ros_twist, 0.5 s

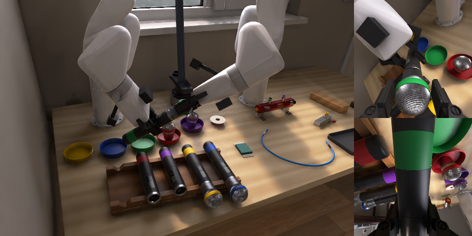R 347 -206 141, 1 58 -81, -96 24 16, 34. L 381 -119 206, -29 -75 -59, -70 59 -41, 57. Camera 1023 -362 585, -81 27 -52, 30 95 4

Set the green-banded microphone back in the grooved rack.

right_twist: {linear: {x: 0.000, y: 0.000, z: 0.000}, angular: {x: 0.00, y: 0.00, z: 0.00}}
right_gripper: {position: 0.000}
left_twist: {linear: {x: 0.001, y: 0.000, z: 0.000}, angular: {x: -0.08, y: -0.22, z: -0.17}}
left_gripper: {position: 0.057}
